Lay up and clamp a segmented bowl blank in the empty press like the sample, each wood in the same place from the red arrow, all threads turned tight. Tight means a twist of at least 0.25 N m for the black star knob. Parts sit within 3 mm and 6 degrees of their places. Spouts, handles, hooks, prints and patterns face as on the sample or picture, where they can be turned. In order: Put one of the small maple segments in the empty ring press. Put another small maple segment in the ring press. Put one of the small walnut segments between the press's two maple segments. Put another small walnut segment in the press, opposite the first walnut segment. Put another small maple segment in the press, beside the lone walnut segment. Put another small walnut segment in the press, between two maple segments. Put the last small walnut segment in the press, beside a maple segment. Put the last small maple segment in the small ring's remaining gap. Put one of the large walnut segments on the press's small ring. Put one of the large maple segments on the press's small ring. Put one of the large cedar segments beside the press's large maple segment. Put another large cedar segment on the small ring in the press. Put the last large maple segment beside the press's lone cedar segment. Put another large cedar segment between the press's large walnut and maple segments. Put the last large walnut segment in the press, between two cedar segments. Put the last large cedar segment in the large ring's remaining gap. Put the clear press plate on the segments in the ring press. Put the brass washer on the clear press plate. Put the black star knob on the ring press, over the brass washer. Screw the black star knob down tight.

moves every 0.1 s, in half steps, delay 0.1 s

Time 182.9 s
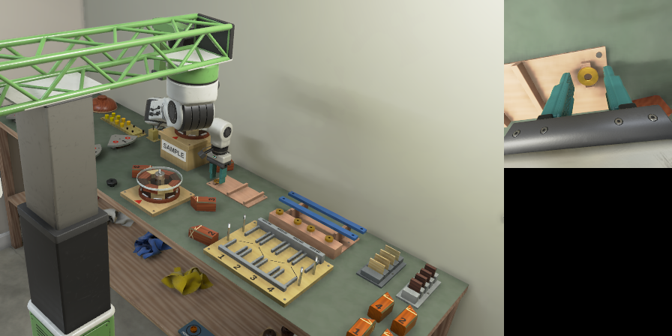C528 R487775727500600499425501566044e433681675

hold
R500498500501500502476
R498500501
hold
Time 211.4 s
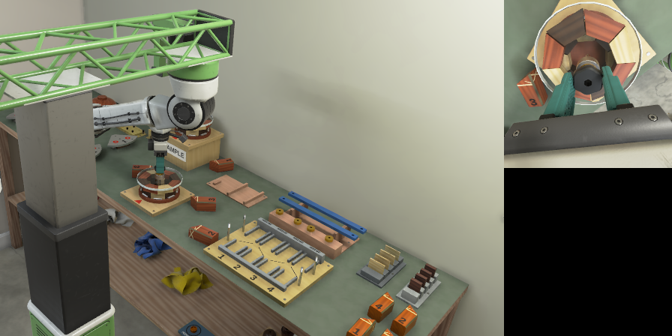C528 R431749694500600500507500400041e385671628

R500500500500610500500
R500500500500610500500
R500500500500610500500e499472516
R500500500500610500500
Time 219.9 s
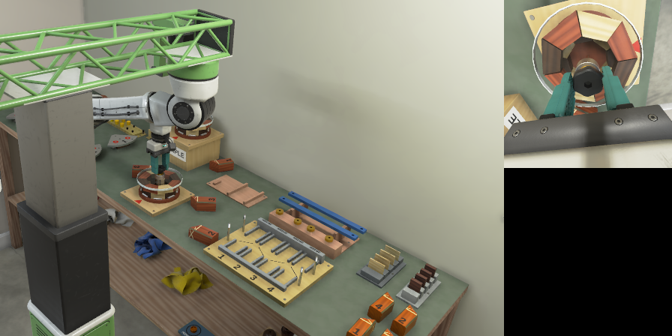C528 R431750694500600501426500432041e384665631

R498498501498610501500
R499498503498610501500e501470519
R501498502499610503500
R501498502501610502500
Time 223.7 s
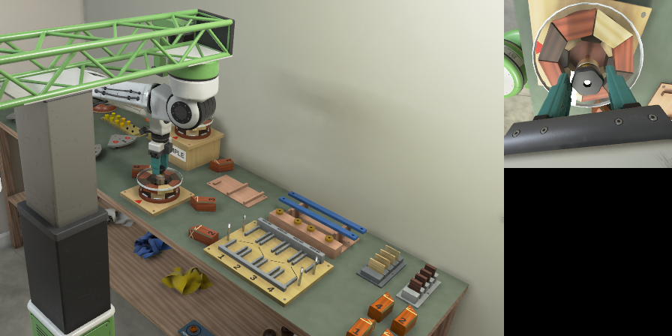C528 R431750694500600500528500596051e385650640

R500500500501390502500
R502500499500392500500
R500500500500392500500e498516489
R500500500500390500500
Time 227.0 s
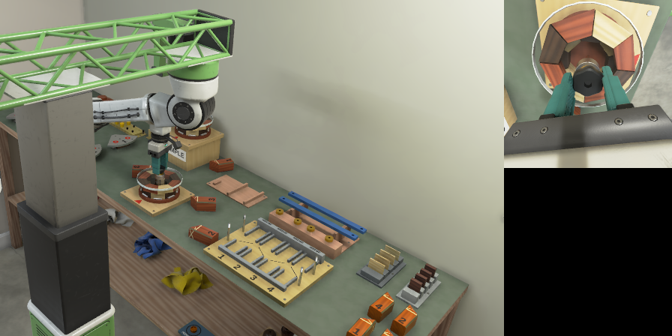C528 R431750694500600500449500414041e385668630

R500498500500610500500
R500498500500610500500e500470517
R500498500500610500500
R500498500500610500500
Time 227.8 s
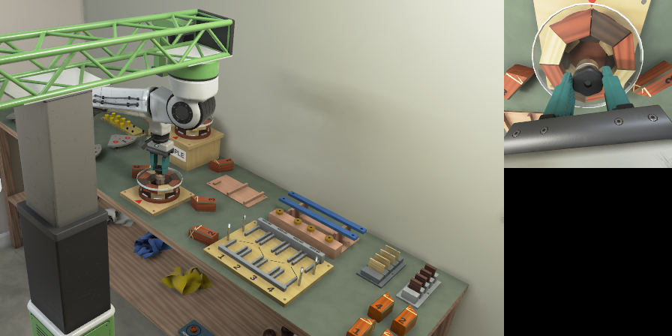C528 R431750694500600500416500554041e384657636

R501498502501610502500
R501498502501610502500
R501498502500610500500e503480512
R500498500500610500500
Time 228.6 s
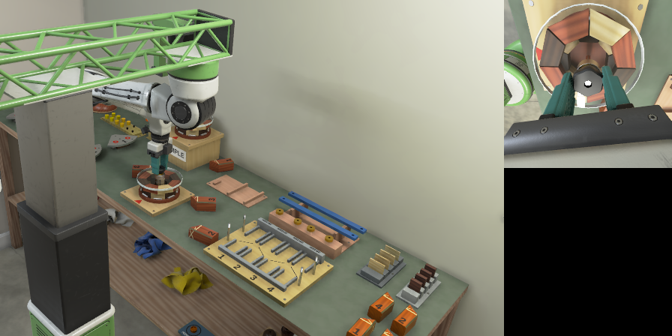C528 R431751694500600500557500582041e385649640

R502498499500610500500e503486508
R502498499500610500500
R502498499500612500500
R500498500500588500500e501486504
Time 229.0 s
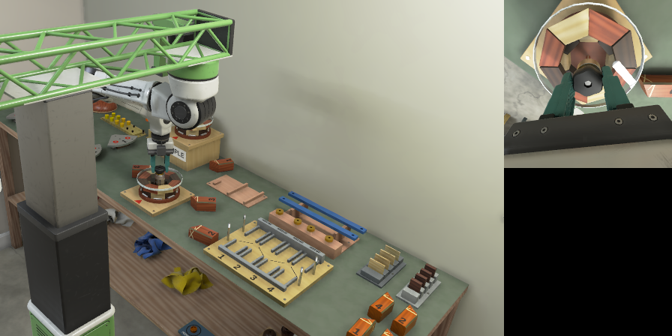C528 R431751694500600500596500526041e386647642

R500498500500546500500
hold
hold
R500498500500506500500
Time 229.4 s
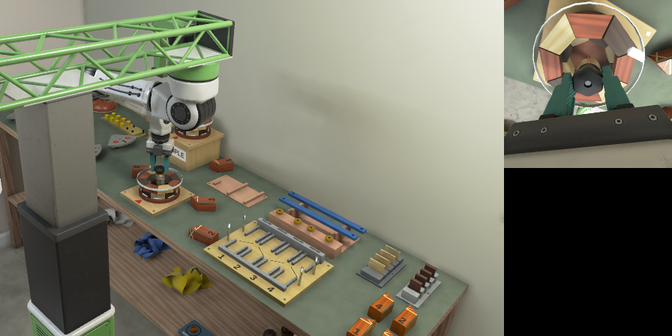C528 R431751694500600500599500489041e386645643

hold
R500498500500506500540
R500498500500504500540
R500498500500504500540
R501500497500504500540
R501500497
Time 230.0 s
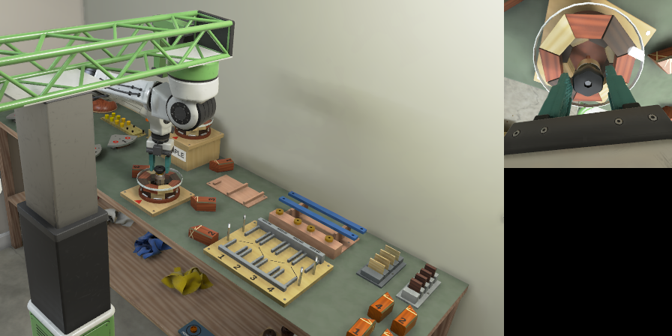C528 R431750694500600500599500487054e386645643

hold
hold
hold
R500490500
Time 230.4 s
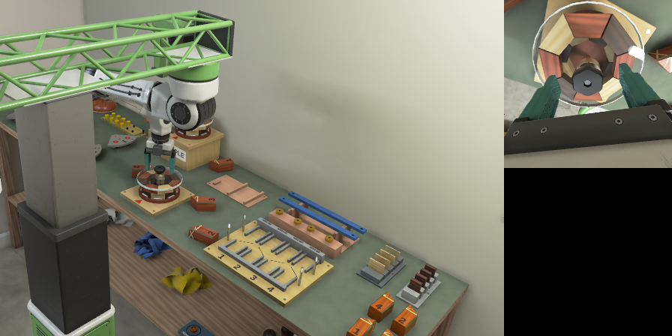C528 R431751694500600500599500486085e386645643

R500476500
R500458500
R500440500
R500428500
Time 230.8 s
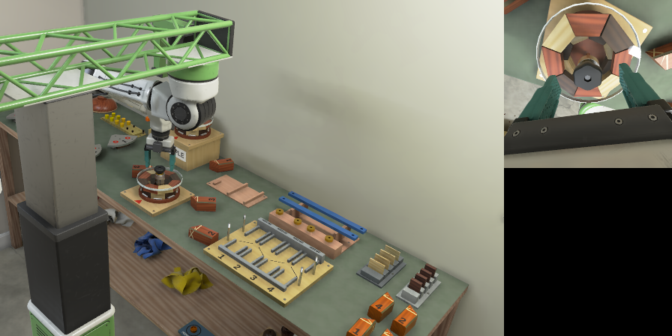C528 R431746694500600500599500486085e386642642

R500422500e495444486
R500424500e497444488
R500432500e498452487
R500446500e499466488
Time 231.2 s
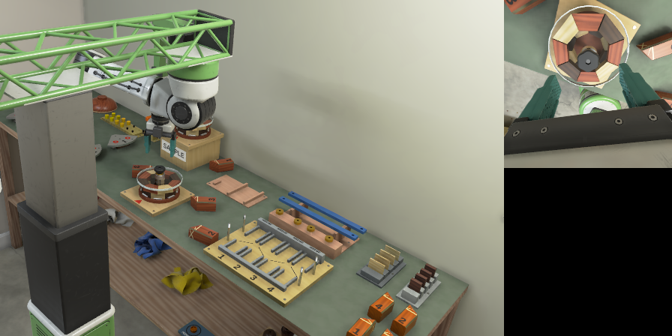C528 R431730694500600500599500486085e385631639

R500460500e499474491
R502474499
hold
hold
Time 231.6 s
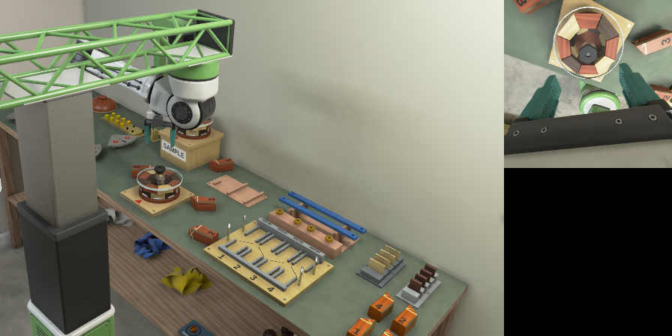C528 R431721694500600500599500486085e385625637

R500500500
hold
hold
hold
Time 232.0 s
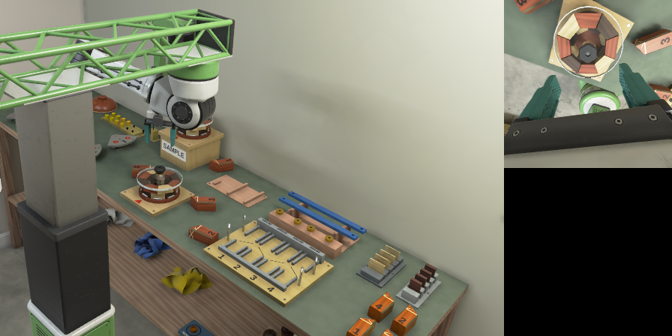C528 R431721694500600500599500486085e385625637

hold
hold
hold
hold
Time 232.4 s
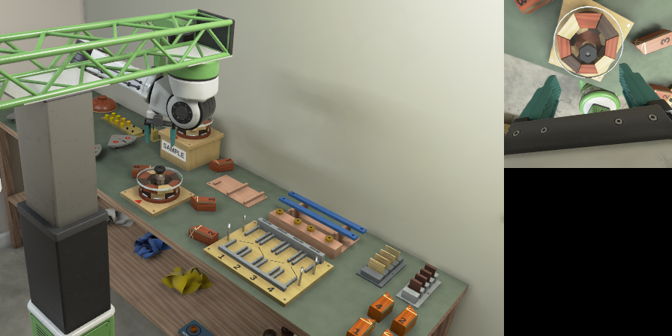C528 R431721694500600500599500486085e385625637

done
